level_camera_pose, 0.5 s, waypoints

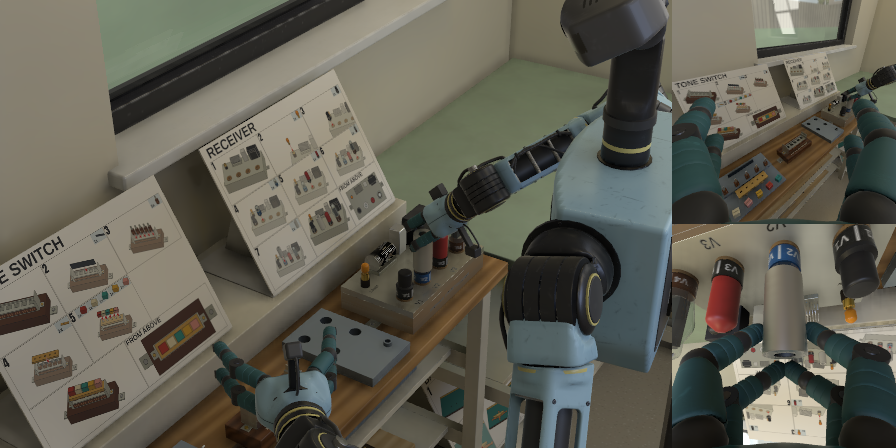R 132 1089 1768, -45 71 54, -76 1 -65, 29, tips 18 -22 130, 19 24 131, -19 6 126, -19 -5 126. L -88 820 1060, -23 7 97, 97 2 23, 112, tips 19 66 131, 19 -66 131, -19 -66 131, -19 66 131. Base. Camera 1241, -1 52 86, 100 2 0
R533772692455571554424501435029t500500500i500500500m500500500r500500500 L478705515477507597597502523112t500500500i500500500m500500500r500500500 B500500500

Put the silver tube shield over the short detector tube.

R533774692454572552424499435015t500519493i501469485m500489494r500510495
